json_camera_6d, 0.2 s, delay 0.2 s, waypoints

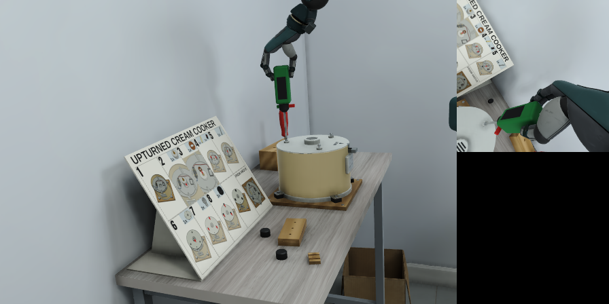R 151 -222 1373, 17 87 46, -95 2 32, 35, tips 12 21 124, 23 70 125, 7 72 125. Base. Camera 499, -10 -96 -25
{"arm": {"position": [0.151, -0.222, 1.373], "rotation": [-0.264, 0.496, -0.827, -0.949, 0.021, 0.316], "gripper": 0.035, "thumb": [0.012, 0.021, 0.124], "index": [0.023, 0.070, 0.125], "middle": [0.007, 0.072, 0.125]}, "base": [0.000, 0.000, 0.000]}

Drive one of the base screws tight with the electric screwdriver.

{"arm": {"position": [0.153, -0.220, 1.375], "rotation": [-0.264, 0.496, -0.827, -0.948, 0.027, 0.319], "gripper": 0.021, "thumb": [0.019, 0.064, 0.107], "index": [0.021, 0.048, 0.118], "middle": [0.005, 0.050, 0.116]}, "base": [0.000, 0.000, -0.001]}
